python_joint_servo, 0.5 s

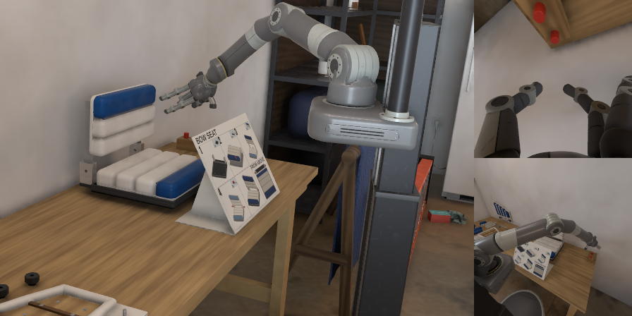R joints 56 70 15 59 -31 6 -78, 681 -673 192, 55 -50 -67, 68 73 2, 39, tips 0 -32 175, 30 123 158, 0 30 178, -30 125 157. Torso joints 860. Base. Camera 136 1715 679, 13 -95 -28, -99 -15 7
arm.servo_j([0.983, 1.223, 0.261, 1.021, -0.533, 0.111, -1.362])
arm.gripper.move(0.039)
arm.move_thumb(0.000, -0.032, 0.175)
arm.move_index(0.030, 0.123, 0.158)
arm.move_middle(0.000, 0.030, 0.178)
arm.move_ring(-0.030, 0.125, 0.157)
torso.move(0.860)
base.move(0.000, 0.000, 0.000)

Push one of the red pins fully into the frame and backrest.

arm.servo_j([0.984, 1.213, 0.264, 1.028, -0.538, 0.114, -1.358])
arm.gripper.move(0.040)
arm.move_thumb(0.000, -0.033, 0.176)
arm.move_index(0.030, 0.125, 0.157)
arm.move_middle(0.000, 0.031, 0.178)
torso.move(0.811)
